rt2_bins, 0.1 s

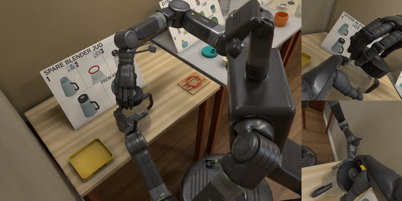R 471 -62 186, 0 -1 -100, -4 100 -1, 96, tips 15 -19 119, 21 113 120, 4 113 122, -13 113 118, -28 111 98. L 477 -51 101, -19 -91 -37, -98 20 1, 96, tips 14 13 122, 22 -108 123, 4 -105 125, -12 -105 122, -28 -100 104. Base. Camera 233 613 940, 16 -65 -75, -99 -15 -8

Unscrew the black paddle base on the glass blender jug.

0 128 128 128 128 128 97 0 128 128 128 128 128 128 128 128 128 128 128 128 128 128 128 128 128 128 128 128 128 15 128 128 128 128 128 128 128 128 128 128 128 128 128 128 128 128 128 128
